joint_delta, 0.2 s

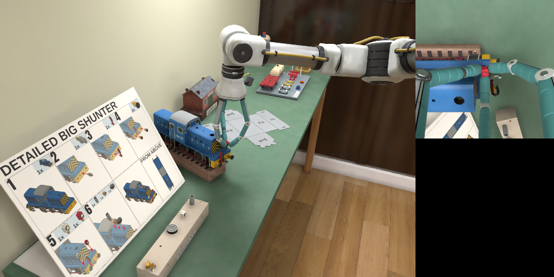R joints 49 47 -49 91 65 -95 -101, 605 -339 114, 2 7 -100, -70 72 3, 9, tips 0 -11 200, 12 6 200, -7 4 199. Torso joints 456. Base. Camera 241 507 676, 39 -77 -51, -89 -45 1

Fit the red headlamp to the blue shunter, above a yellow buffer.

R499498498497498503499491t500508497i493491497m502498500 B500500500
